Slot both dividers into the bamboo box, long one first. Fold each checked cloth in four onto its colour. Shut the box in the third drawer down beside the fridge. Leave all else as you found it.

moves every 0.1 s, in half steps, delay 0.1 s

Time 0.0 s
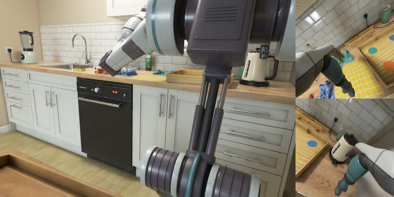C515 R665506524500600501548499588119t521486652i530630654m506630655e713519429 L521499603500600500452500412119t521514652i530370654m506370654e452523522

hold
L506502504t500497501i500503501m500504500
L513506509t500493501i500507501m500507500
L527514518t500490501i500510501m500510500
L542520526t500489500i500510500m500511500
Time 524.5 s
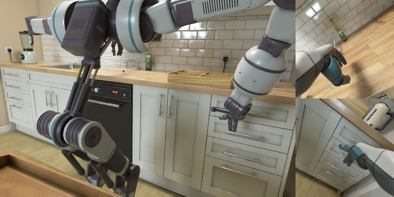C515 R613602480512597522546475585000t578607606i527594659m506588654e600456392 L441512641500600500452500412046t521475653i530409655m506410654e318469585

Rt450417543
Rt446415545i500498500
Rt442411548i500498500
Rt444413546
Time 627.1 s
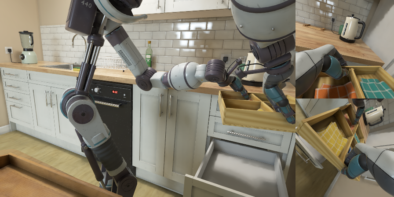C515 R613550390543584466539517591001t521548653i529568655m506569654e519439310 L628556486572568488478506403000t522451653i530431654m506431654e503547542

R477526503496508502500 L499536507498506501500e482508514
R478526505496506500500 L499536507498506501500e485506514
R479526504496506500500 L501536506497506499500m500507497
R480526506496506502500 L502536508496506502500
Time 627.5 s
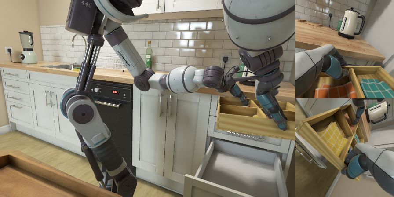C515 R609556391541584463543519588001t521548653i529568655m506569654e521442310 L628564486571568484474504404000t522451653i530431654m506431654e500548544

R480526506495506503500 L500536509496506502500
R480526506495506503500 L500536509498506501500t504475489m500507496
R483528506496506500500 L500540509498504501500
R485528506496506500500 L501538511496504502500e489502510
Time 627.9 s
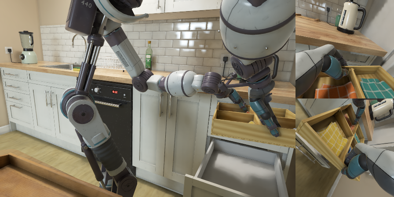C515 R605563393538583459547521586001t521548653i529568655m506569654e525445312 L629574486569569478469501405000t521452653i530431654m506431653e496550546

R486528507495506503500 L498540510496504502500e490502512
R488528506495504503500 L499540512498504501500e489504510
R488528508495504503500 L499544512496504502500e488506506
R488528508495504503500 L502540513e489504505
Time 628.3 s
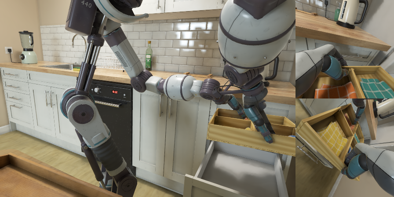C515 R603569394536582456549524584001t521548653i529568655m506569654e530448313 L629582487568569475466499406000t521452653i530431654m506431653e495550547

R488528508495504503500 L500540513496502502500e491504505
R490530507494504501500 L499544512496502502500e491504505
R490530507 L500542513496502502500e491504505
R492530506495502503500 L499542512496502502500e492504502
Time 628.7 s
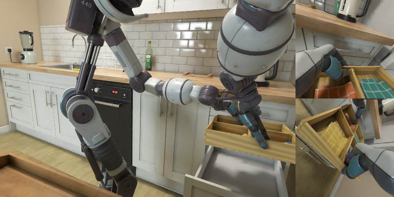C515 R601577397533582453551527582001t521548653i529568655m506569654e538452317 L629592488566569470464495407000t521452653i530431654m506431653e493551547

R494530505495502503500 L499544512496502502500e493504499
R496530505495502503500 L501546511e495504498
R496532505495502503500 L501546511496500502500
R497534504495502503500t501527488i500478490 L500546513
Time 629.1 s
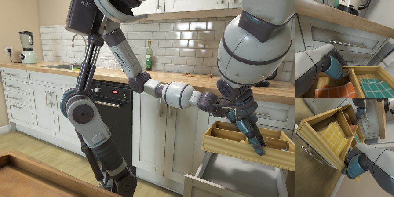C515 R600583398531581450551530581001t521548652i529569655m506569654e543455320 L629601488565569468462493408000t521452653i530431654m506431653e492552547

R498534505495502503500 L502546513498500501500
R500534504 L502548513496500502500
R502534504494500501500 L500548513
R499530503 L500542513499498503500e502500495
